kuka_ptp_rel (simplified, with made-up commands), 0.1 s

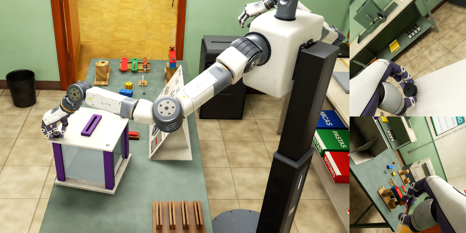R joints -20 64 43 127 91 -71 -43, 428 -380 424, 42 -10 -90, 52 84 15, 22, tips 15 28 124, 24 65 125, 6 66 125, -10 41 66, -21 39 59. L joints 20 62 -3 65 44 -60 25, 522 714 239, 0 0 -100, -74 -67 0, 19, tips 14 -30 124, 24 -66 125, 5 -63 124, -10 -43 56, -22 -42 51. Torso joints 862. Base. Camera -586 1365 1134, 54 -64 -54, -75 -66 5

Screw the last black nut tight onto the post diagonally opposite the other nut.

R: GRIP(22.3)
L: GRIP(4.6)
L: SET_thumb({thumb_x 0.0, thumb_y -1.0, thumb_z -1.1})
L: SET_index({index_x 0.0, index_y 0.9, index_z -1.0})
